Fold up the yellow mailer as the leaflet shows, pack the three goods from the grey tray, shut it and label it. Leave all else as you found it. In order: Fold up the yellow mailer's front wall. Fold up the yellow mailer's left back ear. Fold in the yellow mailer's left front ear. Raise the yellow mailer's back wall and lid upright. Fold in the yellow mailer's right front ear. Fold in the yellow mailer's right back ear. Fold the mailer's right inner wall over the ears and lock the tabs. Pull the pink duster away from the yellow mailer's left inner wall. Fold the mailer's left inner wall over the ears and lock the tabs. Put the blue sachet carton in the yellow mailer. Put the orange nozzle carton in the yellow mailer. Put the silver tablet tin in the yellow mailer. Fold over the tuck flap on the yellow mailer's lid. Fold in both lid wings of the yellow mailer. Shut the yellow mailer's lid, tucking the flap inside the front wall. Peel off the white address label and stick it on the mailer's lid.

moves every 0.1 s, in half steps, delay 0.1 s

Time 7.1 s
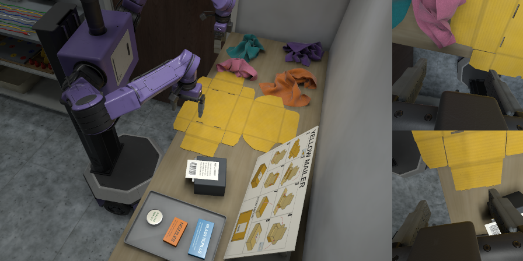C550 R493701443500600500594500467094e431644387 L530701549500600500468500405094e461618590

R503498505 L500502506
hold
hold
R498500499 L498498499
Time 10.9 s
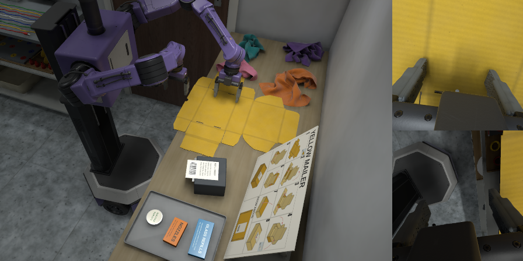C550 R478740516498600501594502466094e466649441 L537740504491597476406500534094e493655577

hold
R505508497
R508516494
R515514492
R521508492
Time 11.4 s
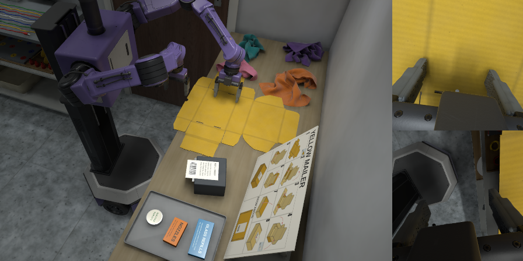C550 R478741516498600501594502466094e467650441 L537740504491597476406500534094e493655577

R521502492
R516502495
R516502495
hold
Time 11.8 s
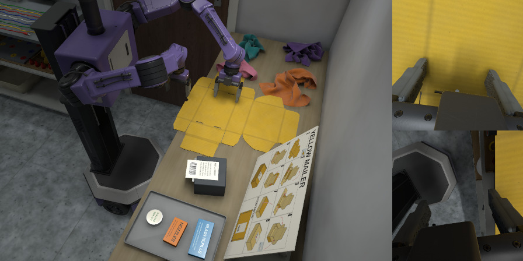C550 R480741515498600501594502466092e467651440 L537740504491597476406500534094e493655576

hold
R516498495
R516492495
R516486495
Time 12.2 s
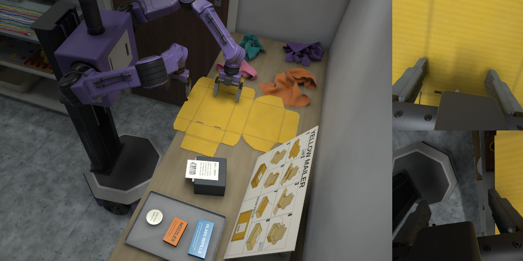C550 R480741515497600501594503466092e467651440 L537740504492597476406500534094e493655576

R516482495499500496500
R518482497497500491500
R518482495496500486500
R520484496493500481500e490474512
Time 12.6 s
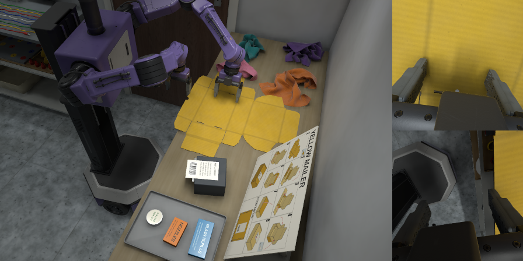C550 R481738515499600500594501466092e466649439 L537740504492597476406500533094e493655576

R521486494491500476500e489470515
R525486493490500472500
R528488492489500469500
R532490491490500470500
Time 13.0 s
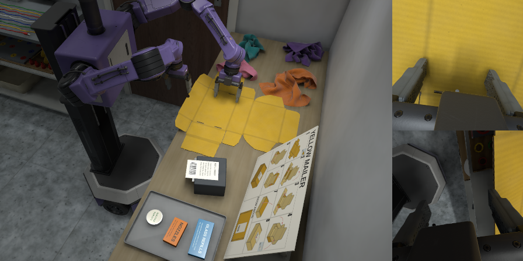C550 R482736514512599496593487467092e464644442 L537740504492597476406500533094e493655576

R535492490490500472500
R539494489491500474500
R542494486492500479500
R549496484494500486500e497496503
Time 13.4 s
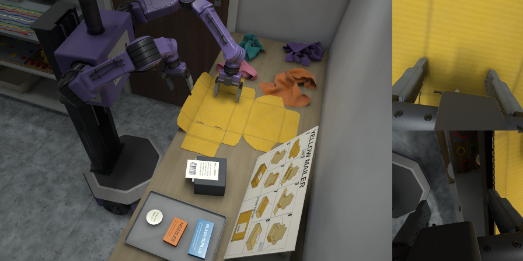C550 R486733513528596490590470468092e461638447 L537740504492597476406500533094e493655576

R554498481e504508489
R554498481
R552496480
R548498481
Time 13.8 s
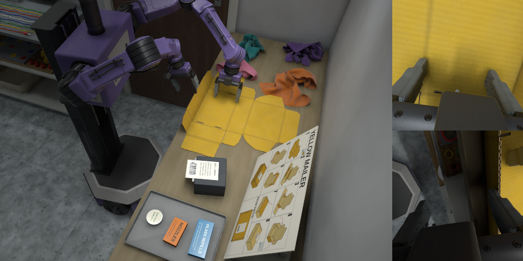C550 R494732510533594489588466469093e461638445 L537740504492597476406500533094e493655576

R545502483
R538506487
R531504489
R519482491500500500500e497496489
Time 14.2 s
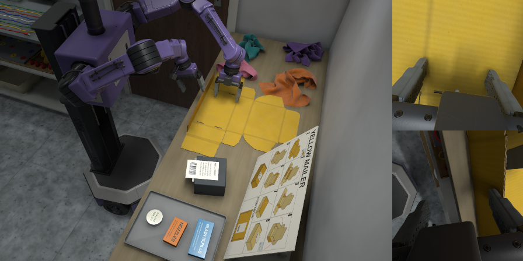C550 R500731508533594488588465469094e462639444 L537740504492597476406500533094e493655576

R513458493499500497500e490482486
R506444495e483472486
R503450497e485474489
R504472495509498499500e490490470
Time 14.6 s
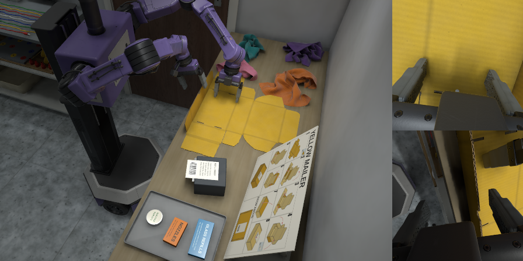C550 R501724507534593488588464469094e460636442 L537740504492597476406500533094e493655577

R511494491520494502500
R520530483532492510500
R527558475540492521500
R527582473542494528500e522600402
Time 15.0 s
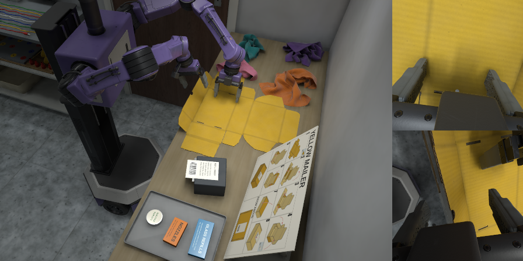C550 R503726505529595504591474467094e461641429 L537740504492597476406500533094e493655577

R529586473539496531500e516608413
R540558473534496525500e508594433
R559520470526498518500e498564451
R572488470517500512500e498540472
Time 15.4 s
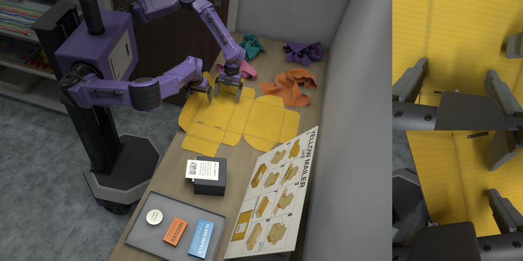C550 R508737501515596524594494466094e463655419 L537740504492597476406500533094e493655577

R574484471e504530493
R559506478e507524504
R538524487500500500500e508520509
R518536495
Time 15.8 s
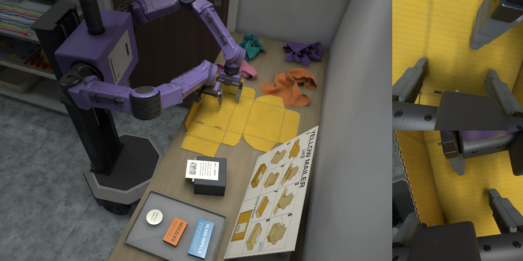C550 R518735496511595529594500466094e463662415 L537740504492597476406500533094e493655576

R509540499 L498524499
R504538499 L498512499
R504532499 L499498497
L499496497
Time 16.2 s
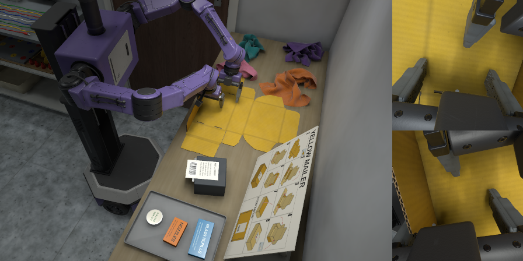C550 R519740496512595529594499466094e464664416 L537740504492597476406500534094e493655576

R503526499 L501496498
hold
hold
hold
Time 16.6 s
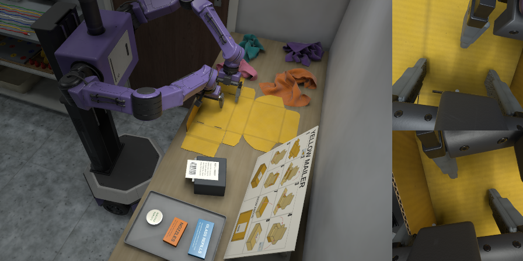C550 R519740496513595529594497466094e464664416 L536739503492597476406500534094e493654577

hold
hold
L509506499
L511506499
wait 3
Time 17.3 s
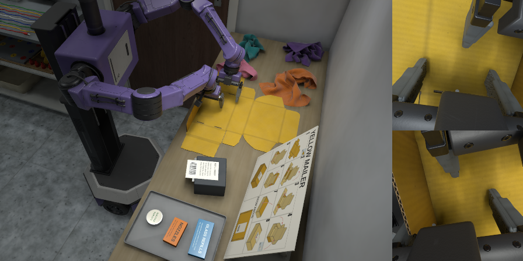C550 R519740496513595529594497466094e464664416 L537739503492597476406500534094e493654577

L520488510500500500460
L533472523502494501460
L550464536505472504460
L554474542508448507460
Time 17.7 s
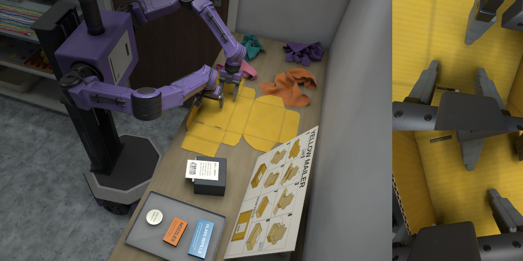C550 R519740496513595529594497466094e464664416 L540735506492597476405501532053e492653578

L557488540510430507460
L553498537513424506500
L550504534515422507500
L550506534515422507500e499490475
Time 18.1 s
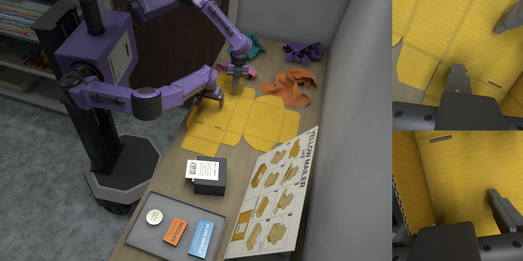C550 R519740496513595529594497466094e464664416 L547733512497598479400496497000e491650576

L548506534513422506500
L548506536513422506500
L546506535513422506500
L546506535515422507500
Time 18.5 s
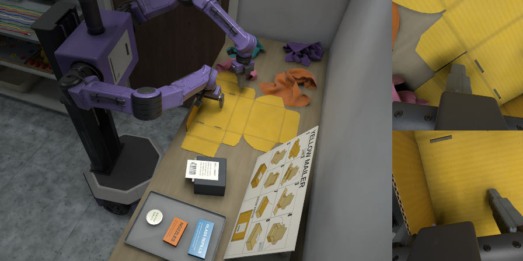C550 R519740496513595529594497466094e464663416 L556733519502599488416495446000e492648570

L546506535515422507500
L544508533513424506500
L541522529511434505500
L534536525509448505500
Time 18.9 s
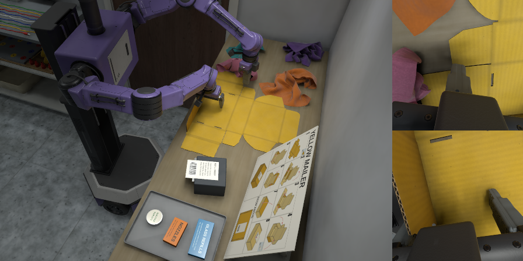C550 R519740496513595529594497466094e464663416 L563733525501600497450498413000e493651562

L526546516505470504500
L518544510
L510532503500496500500
hold
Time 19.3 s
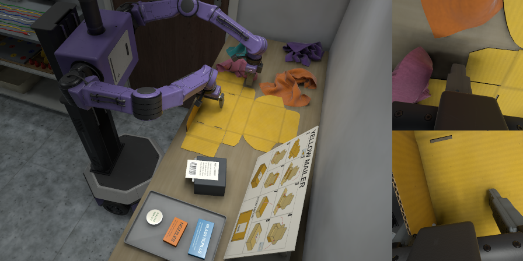C550 R519740496513595529594497466094e464663416 L566739528500600500467500406000e494657560

hold
L506504500
hold
hold
L505510497
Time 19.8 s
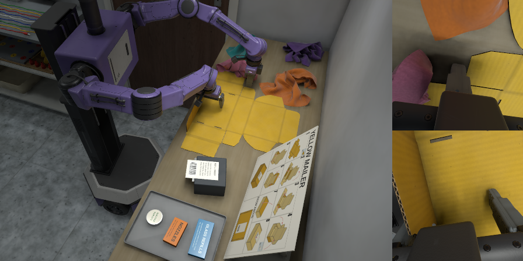C550 R519740496513595529594497466094e464663416 L567740529500600500467500406000e494658559

L506514495
L504514489
L500508485
L499508483
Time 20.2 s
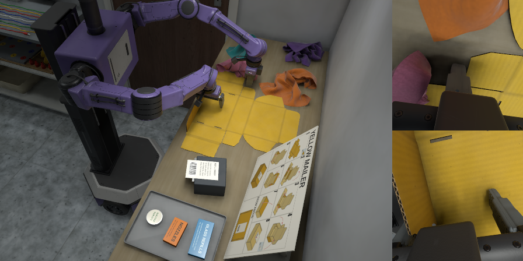C550 R519740496513595529594497466094e464663416 L567741528500600500467500406000e495659559

L500506485
L501504490
L503498490
L501492490
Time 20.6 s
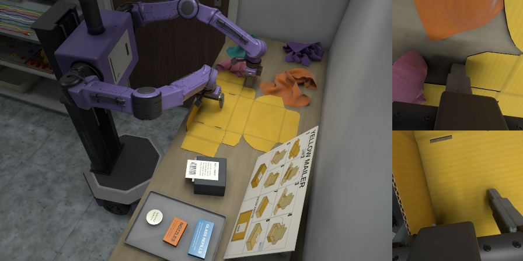C550 R519740496513595529594497466094e464663416 L566741527501600500467501405000e494658558

L501486490
L501484490492502504500
L500482487483502507500
L500480487472500510500
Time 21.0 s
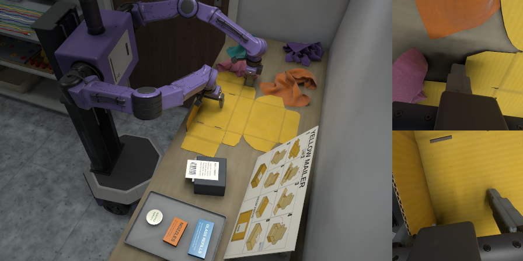C550 R519740496513595529594497466094e464663416 L566739526501600500467500406000e494657558

L499480483464500514500
L498482480462500515500
L497484476462500515500
L496486474460500515500
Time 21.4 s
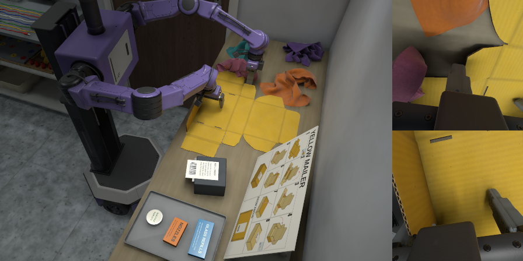C550 R519740496513595528594497466094e464663416 L566734525494598482467481407000e495658564

L492488470460500515500
L492492466464502514500
L494494467471500512500
L493494462481500509500
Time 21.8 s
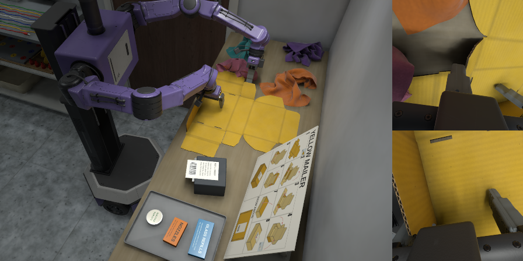C550 R519740496513595529594497466094e464663416 L564731520486590459470456415000e496662569

L490494457e500502500
L488494450
L487496448
L485502445500500500500
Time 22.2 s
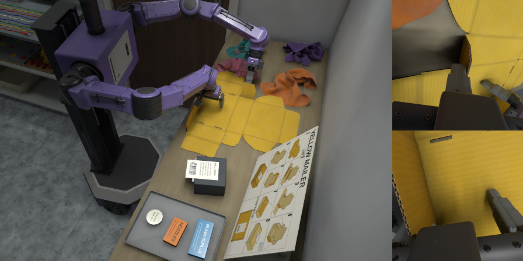C550 R519740496513595529594497466094e464663416 L562729514483587453471450418000e496663569

L486512443
L485524445
L488534452
L490540459
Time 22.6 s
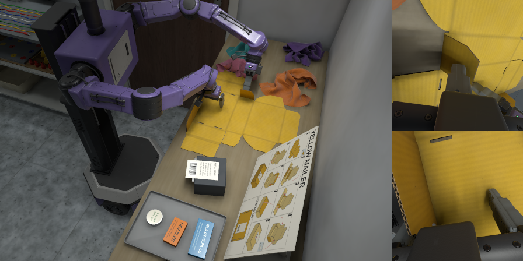C550 R519740496513595529594497466094e464663416 L558730504484587453471450418000e495661566

L493542469
L498536479
L500530485
L503520490
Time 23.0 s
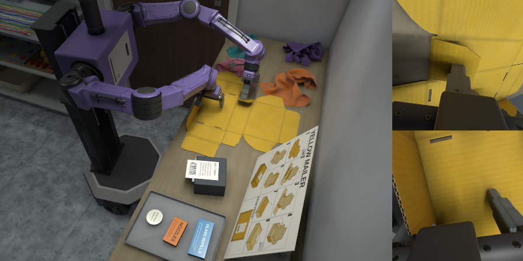C550 R519740496513595529594497466094e464663416 L556737498484587453471450418000e496664562

L502516494
hold
L502502501
L498476512
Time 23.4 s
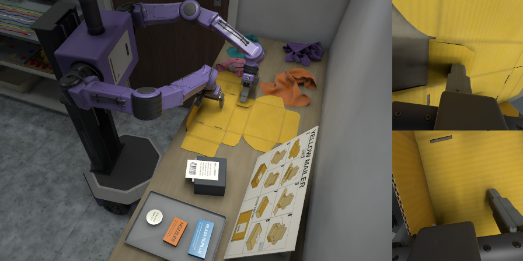C550 R519740496513595529594497466094e464663416 L556738497484587453471450418000e496664562

L489448528
L469418553503502499500
L442412572506510495500e464398598
L413428590518526489500e448392601
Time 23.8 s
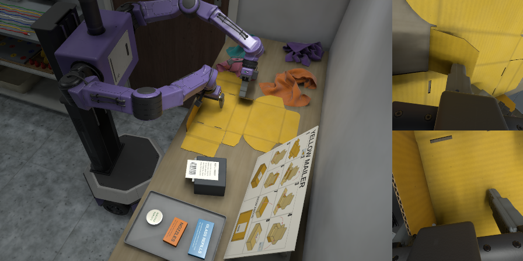C550 R519740496513595529594497466094e464663416 L552728503484587454470451418000e492651572

L396454600531544480500e435396589
L386478605542556473500e428400570
L387488608545562468500e421406559
L387490608547564469500e415414553
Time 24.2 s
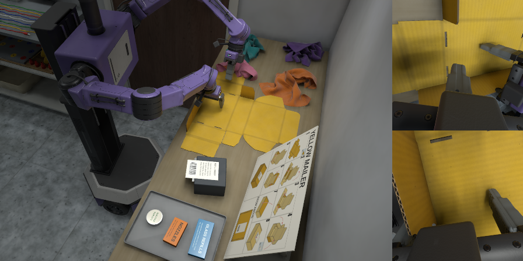C550 R519740496513595529594497466094e464663416 L536720518487594470449467420000e484638584

L397490602545562470500
L430494571533544481500
L468500536
hold
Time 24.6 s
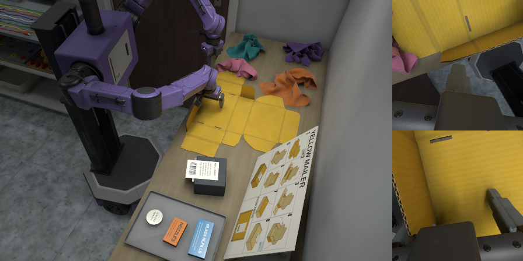C550 R519740496513595529594497466094e464663416 L517717535500600497420498439000e469625593

L506504502502502501500
hold
hold
L503524499
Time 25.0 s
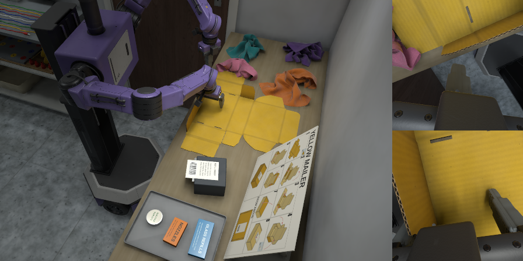C550 R519740496513595529594497466094e464663416 L516717536501600500419500442000e468624593

L505546497
L511568497501504503500
L526572498501512503500
L550554488500530500500
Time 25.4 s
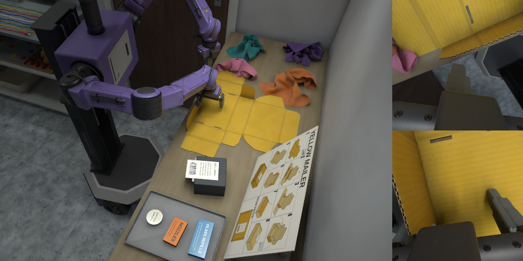C550 R519740496513595529594497466094e464663416 L516725536500600500418500443000e473627590

L568530475498548499500e548550486
L572510455496562501500e546554485
L562504442491566501500
L542504431482566503500
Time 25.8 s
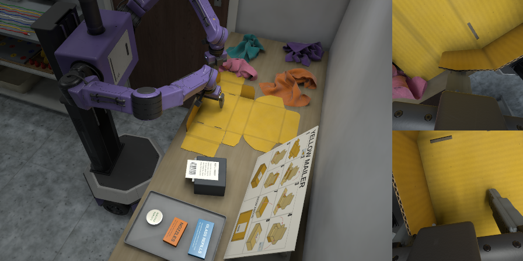C550 R519740496513595529594497466094e464663416 L526730531499600499405499469000e481636587

L524502428474564502500
L503504428470562503500
L484502430468558501500
L461504438469552499500
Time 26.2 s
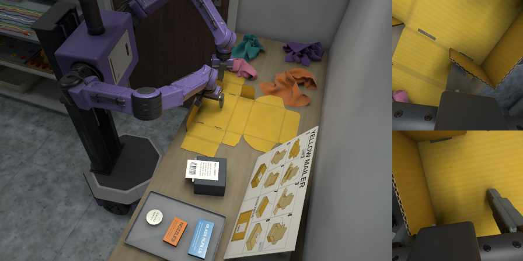C550 R519740496513595529594497466094e464663416 L530730520496599488400496503000e485642587

L443502447471546497500
L442504463482530499500e495516530
L454502480
L473504492
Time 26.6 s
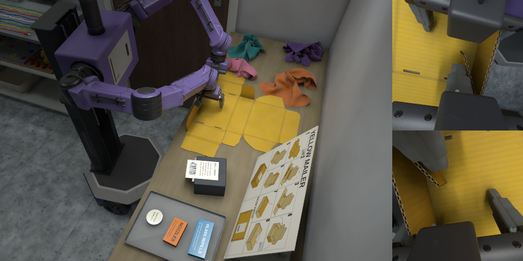C550 R519740496513595529594497466094e464664416 L521730511491596473405500532000e485646592

L492500498
L513492500
L527478500
L547452502
